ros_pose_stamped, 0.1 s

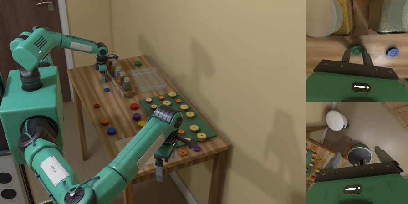R 502 -401 285, 0 0 -100, -56 -83 0, 110. L 373 718 15, -1 0 -100, -1 -100 0, 35. Base. Camera 263 -1279 1154, 18 81 -55, 98 -21 1
right_pose: {position: {x: 0.5018, y: -0.4006, z: 0.2850}, orientation: {x: -0.957, y: 0.291, z: 0.002, w: 0.001}}
right_gripper: {position: 0.1100}
left_pose: {position: {x: 0.3726, y: 0.7177, z: 0.0145}, orientation: {x: 1.000, y: -0.006, z: -0.005, w: 0.002}}
left_gripper: {position: 0.0353}
base: {forward: 0.0000, left: 0.0000, turn_left: 0.000}

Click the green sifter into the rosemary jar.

left_pose: {position: {x: 0.3740, y: 0.7198, z: 0.0514}, orientation: {x: 1.000, y: -0.004, z: -0.004, w: 0.002}}
left_gripper: {position: 0.0236}
